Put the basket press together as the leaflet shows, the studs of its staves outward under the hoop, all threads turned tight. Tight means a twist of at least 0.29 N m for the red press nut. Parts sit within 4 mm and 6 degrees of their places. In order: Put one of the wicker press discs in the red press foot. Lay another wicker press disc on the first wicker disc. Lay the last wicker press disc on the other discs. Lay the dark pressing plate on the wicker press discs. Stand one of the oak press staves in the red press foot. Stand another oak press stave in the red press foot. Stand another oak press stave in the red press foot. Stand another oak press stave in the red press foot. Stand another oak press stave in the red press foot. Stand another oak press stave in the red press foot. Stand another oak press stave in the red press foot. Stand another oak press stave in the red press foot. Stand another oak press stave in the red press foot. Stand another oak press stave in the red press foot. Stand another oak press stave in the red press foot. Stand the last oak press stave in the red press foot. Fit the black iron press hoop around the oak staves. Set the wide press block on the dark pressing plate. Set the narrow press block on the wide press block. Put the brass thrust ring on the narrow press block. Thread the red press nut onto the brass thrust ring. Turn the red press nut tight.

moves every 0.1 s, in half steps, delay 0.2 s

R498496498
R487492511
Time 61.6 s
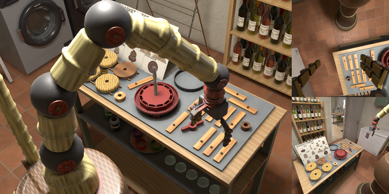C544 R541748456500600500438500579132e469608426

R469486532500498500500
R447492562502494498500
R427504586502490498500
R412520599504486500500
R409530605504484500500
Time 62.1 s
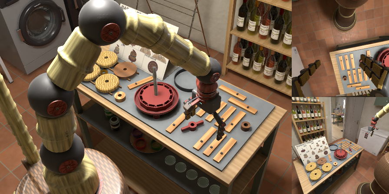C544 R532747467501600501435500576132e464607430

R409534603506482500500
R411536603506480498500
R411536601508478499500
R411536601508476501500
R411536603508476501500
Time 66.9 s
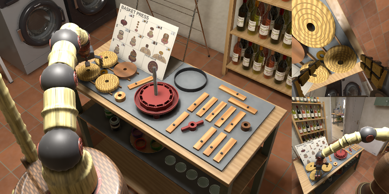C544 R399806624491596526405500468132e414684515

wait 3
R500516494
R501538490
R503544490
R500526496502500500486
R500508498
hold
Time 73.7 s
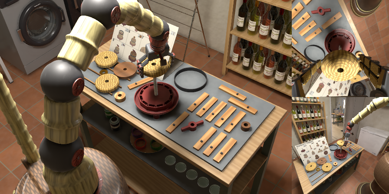C544 R493758560491596527405500469128e459625470

R498556496
R498580496
R500578500
R500574498
R498570496
R498562496
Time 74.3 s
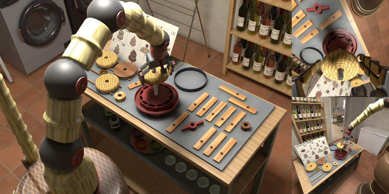C544 R493774560491596526405500468128e462635477

R498560496
R498556496
R500552498
R498550496
R498544496
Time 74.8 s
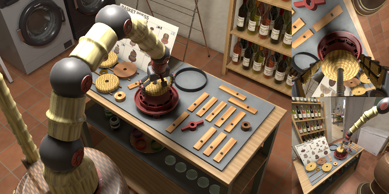C544 R493791560491596527405500469128e466646482

R498528496
R498516496500500500510
hold
R500498498
hold
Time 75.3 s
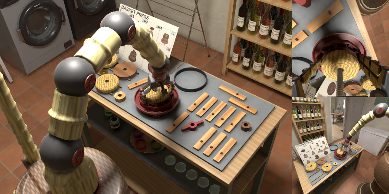C544 R493800560491596526405500469128e467651485

hold
hold
hold
hold
R504474478
R507450460
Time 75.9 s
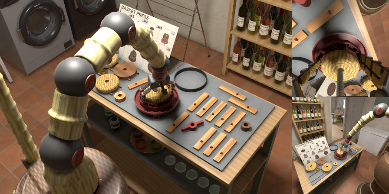C544 R493800560491596526405500469132e467651485

R493430443
R463432439500502500500
R419448461500504500500
R384470495498508502500
R367492527498510502500
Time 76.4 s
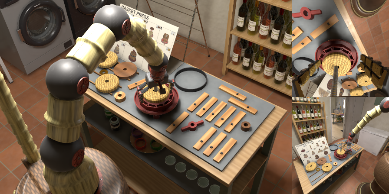C544 R487787549492596528405501470132e461637474

R372504548498512502500
R384514565498514500500
R395520578498516500500
R406528589500516502500
R412532597502514502500
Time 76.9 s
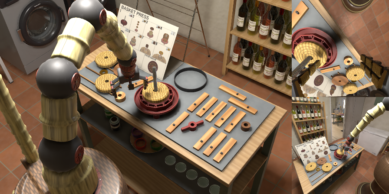C544 R456789562496596526402500482132e444637485

R418534600502512502500
R420536600500510500500
R424538594502508500500
R431540583502506500500
R447536564
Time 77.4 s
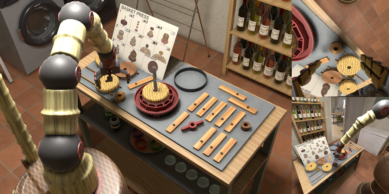C544 R434799587498597525400500492132e431651501

R462532543
R480522522
R491512507
hold
hold
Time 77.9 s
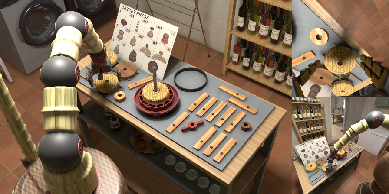C544 R425807598498597526400500494132e426662508

R500496498
hold
hold
hold
hold
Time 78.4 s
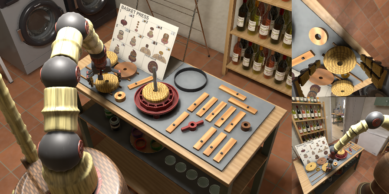C544 R425807598498596526400500494132e426663508

hold
R500516496
R502534496
R502540494
R500524498500500500486
R498510498
hold
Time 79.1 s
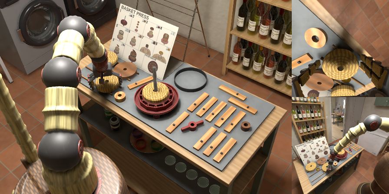C544 R426814598498597526400500494132e426668510

hold
hold
hold
hold
hold
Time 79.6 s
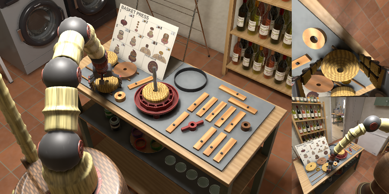C544 R426815598498597526400500494127e426669510

R500468496
R504436494
R529402486500498500500
R557392469500494502500
R580390458500492502500
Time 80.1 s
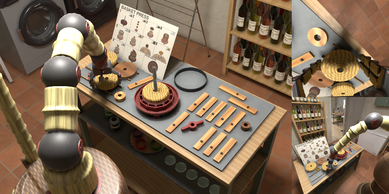C544 R427805597498597526400500493127e427660507

R590392455500492500500
R590394457498490500500
R588394457498488500500
R588394457498488500500
R590392457500488498500
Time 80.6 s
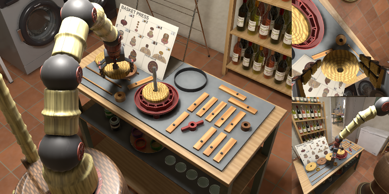C544 R449779587495596526401499484127e439639493

R594396453500488498500
R597402448498488500500
R601414438498488500500
R604428432498488500500
R600452428500490500500
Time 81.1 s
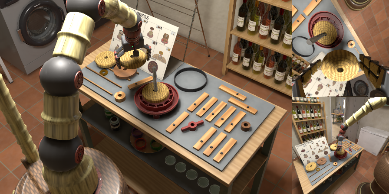C544 R472755575492596525404499473127e449625478

R592472431500494498500
R571500444
R545516460
R522522478498500500500
R509514493
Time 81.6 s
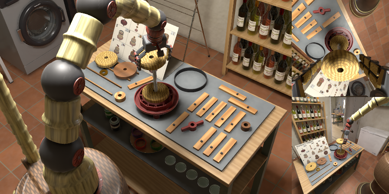C544 R492751561491596525405499468127e457621469

hold
hold
hold
hold
Re507498513
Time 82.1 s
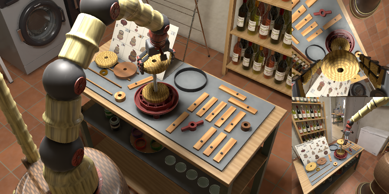C544 R493753560491597524405499468127e458622470

hold
hold
hold
hold
hold
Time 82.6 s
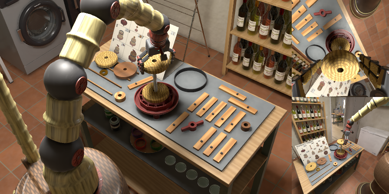C544 R494753560491597524405499468127e459622470

hold
hold
R498498496502500500500
R496502496
R495506494
R496508496502498498500
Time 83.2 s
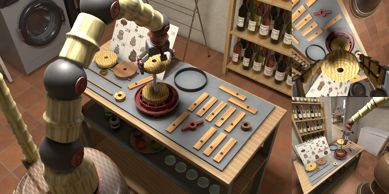C544 R493754560491596525405499468127e459622470

R498508496
R500508496
R500508496
R500506496
hold
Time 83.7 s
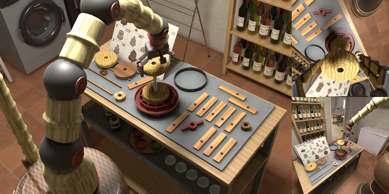C544 R493757560492596525405500468127e459623471

R498498496
R498496496
hold
hold
R500514498
R500544498
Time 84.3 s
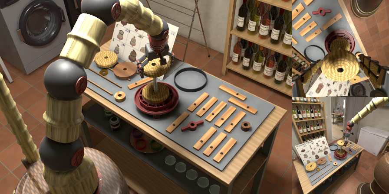C544 R493758560492596525405500468127e459623471

R498570496
R498576498
R498572496
R498566496
R498560496
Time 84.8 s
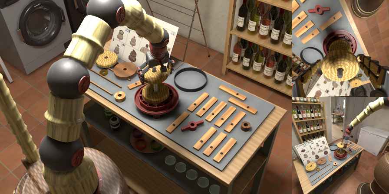C544 R493772560492596525405500468127e463632478

R498558496
R500552496
R500546498
R500536496
R498524496500500500510
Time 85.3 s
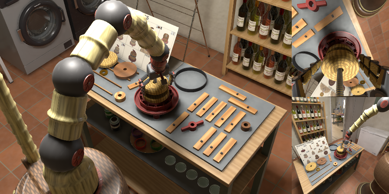C544 R493788560492596525405500468127e466642483

R500508498
R498500496
hold
hold
hold
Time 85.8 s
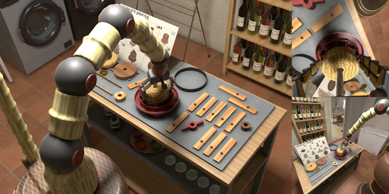C544 R493793560492596525405500468127e466645484

hold
hold
R506472478
R511446461
R516414453
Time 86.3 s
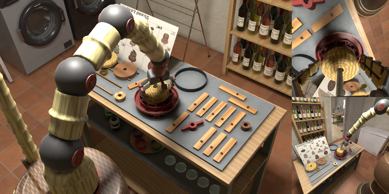C544 R493792559492597525405500468132e466643483

R512400457
R508384475
R503378490
R500376500
R498382500
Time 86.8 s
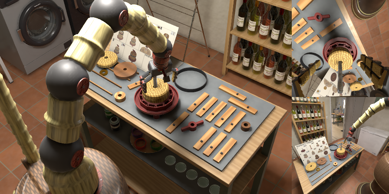C544 R496767551492596526405501468132e462626470

R500396498
R500418496
R500448496
R500472498
R500488500
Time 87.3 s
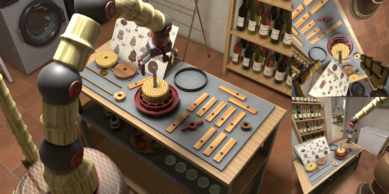C544 R496745551492596525405500468132e457616461

R498494498
hold
hold
hold
hold
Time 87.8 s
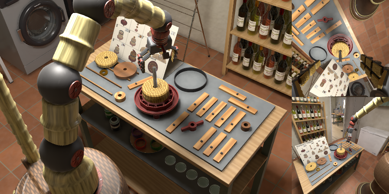C544 R496744551492596525405500468132e456615461

B500501501
B502507509
B506517524
B510530541
B513542556
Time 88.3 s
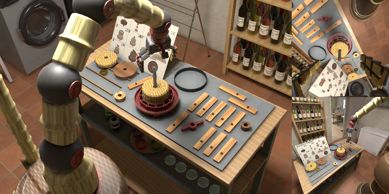C544 R491743555491596525406500465132e454615465

B515550567
B517554572
B517554572
B515550568
B513543558
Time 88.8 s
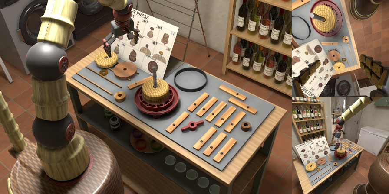C544 R444744593486597522417500445132e429615495

B510533544
B506520527
hold
hold
hold
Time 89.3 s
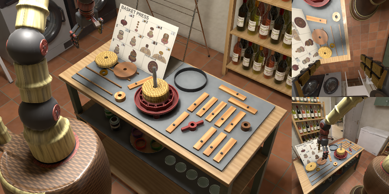C544 R412744608483597520425500434132e411615509

hold
hold
hold
hold
hold
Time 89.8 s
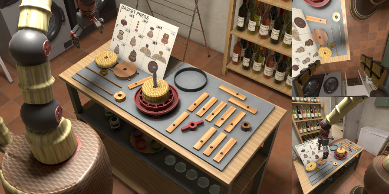C544 R413744608483597520425500434132e411615510

hold
hold
R503512512
R506532531500504500500
R510564549498512500500
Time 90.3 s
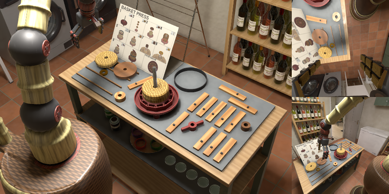C544 R413744608483596520425500434132e411616510

R513588559496520498500
R515604563496530498500
R517606566496538496500
R517604568494544496500
R516602570494546496500
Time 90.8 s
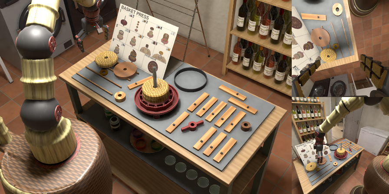C544 R416767624488598518413499450132e413633529

R516602574494546496500
R518602572496544496500
R517596566496536496500
R516588555498528498500
R511572539500518498500
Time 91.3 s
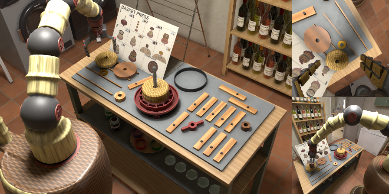C544 R420794643497599514401499486132e412662548

R508554525
R503530510
R502512502
R500502498
hold
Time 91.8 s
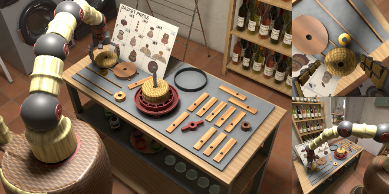C544 R421807649499599513400500494132e413677553

hold
hold
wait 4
R498514496502502500500
R498530496
R498536494
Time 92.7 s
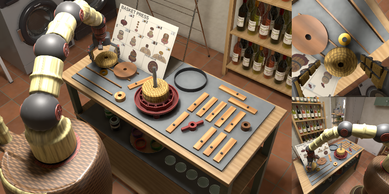C544 R421807649499599514400500494132e413678554

R500524498500500500486
R500510498
R500502496
hold
hold
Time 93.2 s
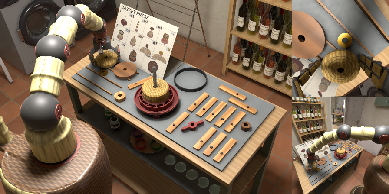C544 R421815649499599514400500494132e413683554

hold
hold
hold
hold
R500466496
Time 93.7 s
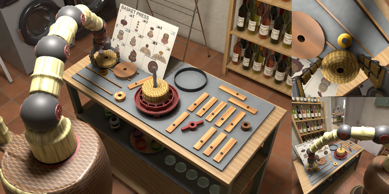C544 R421815649499599514400500494127e413683554

R505436492
R523408470
R547406436
R565410411
R574418404
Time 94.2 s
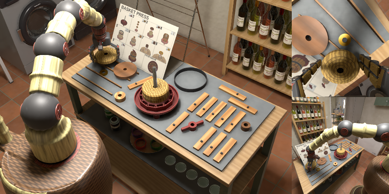C544 R424803646499599515400500494127e415667549

R576424402
R574424404
R574422404
R574420402
R574420402
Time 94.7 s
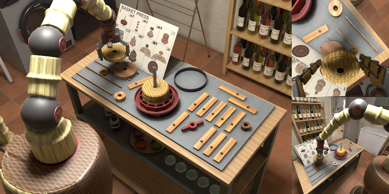C544 R442783622499599515400500494127e424642533

R574420402
R574422402
R576424402
R578428400
R579434398
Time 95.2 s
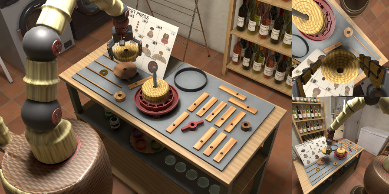C544 R460765598499599515400500494127e430624513

R581442394
R581448392
R581462396
R574476406498502500500
R556498426
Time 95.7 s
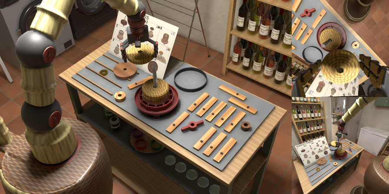C544 R480750572499599515400500494127e435613495

R538514451
R518520475
R507514491
hold
R498498498
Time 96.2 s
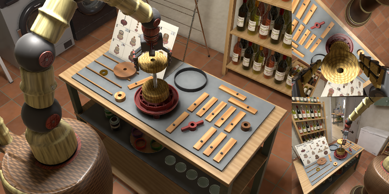C544 R491752559499599514400499495127e439614491

hold
hold
hold
hold
hold
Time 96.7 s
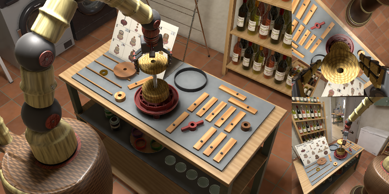C544 R491753559499599514400500495127e440614491

R498496500
R496496500
hold
hold
hold
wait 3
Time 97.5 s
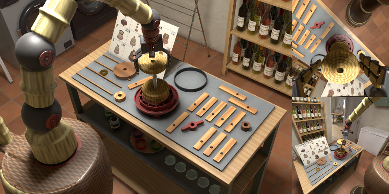C544 R491753559499599514400500495127e439614491

R500498498
R504502500
R506506500502500500500
R506508500
R502508498
R498506498
R496506498
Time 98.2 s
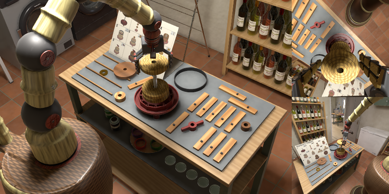C544 R492755560499599515400500495127e441615492

R498508498
R498508498
hold
hold
hold
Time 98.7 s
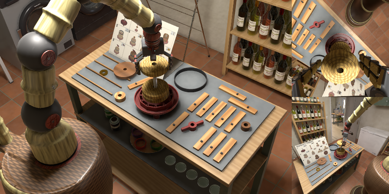C544 R492758560499599515400500495127e442616493

hold
R500526498
R500556498
R498576498
R498572500
